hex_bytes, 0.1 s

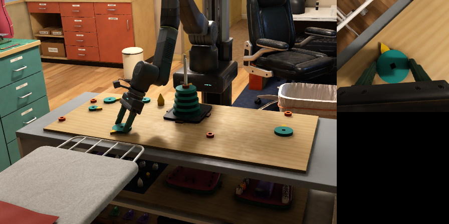R -209 633 1412, -45 87 -22, -44 0 90, 72. Base. Camera 662, -2 38 92, 100 5 0

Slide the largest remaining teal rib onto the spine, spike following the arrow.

8107FD7DC8008008006E0800800800
